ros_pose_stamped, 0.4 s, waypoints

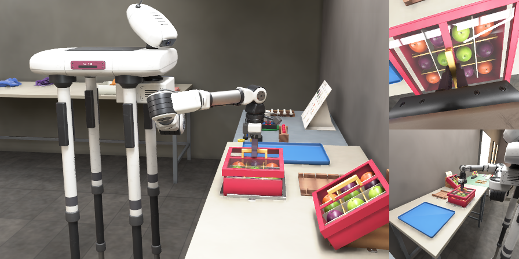R 585 -149 974, 0 0 -100, -3 -100 0, 11. Base. Camera 595 -1858 1481, -13 96 -24, 99 14 -1
pose: {position: {x: 0.5846, y: -0.1492, z: 0.9739}, orientation: {x: -1.000, y: 0.014, z: -0.002, w: 0.001}}
gripper: {position: 0.0114}
base: {forward: 0.0000, left: 0.0000, turn_left: 0.000}

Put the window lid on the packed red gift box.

pose: {position: {x: 0.5845, y: -0.1497, z: 0.9680}, orientation: {x: -1.000, y: 0.013, z: -0.002, w: 0.001}}
gripper: {position: 0.0001}
base: {forward: 0.0001, left: -0.0002, turn_left: 0.000}
